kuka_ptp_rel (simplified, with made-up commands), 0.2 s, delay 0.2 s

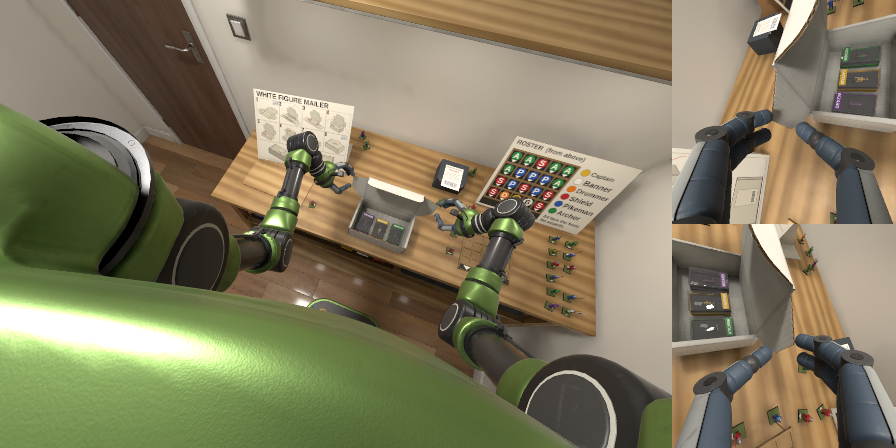R joints 12 13 80 32 -108 -19, 587 -175 197, 50 57 -65, 85 -17 50, 26, tips 0 -22 145, 12 21 146, -12 21 146. L joints 11 13 80 32 -107 -19, 587 174 197, 50 -57 -65, -85 -17 -50, 26, tips 0 22 145, 12 -21 147, -12 -21 146. Torso joints 838. Base. Head 22 67. Camera 88 22 999, 36 15 -92, 37 -93 0

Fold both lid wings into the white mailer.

R: PTP_REL {A1 0.03, A2 0.11, A3 -0.23, A4 0.06, A5 0.01, A6 0.33}
R: GRIP(26.0)
L: PTP_REL {A1 -0.04, A2 0.12, A3 -0.18, A4 -0.03, A5 -0.04, A6 0.45}
L: GRIP(25.5)
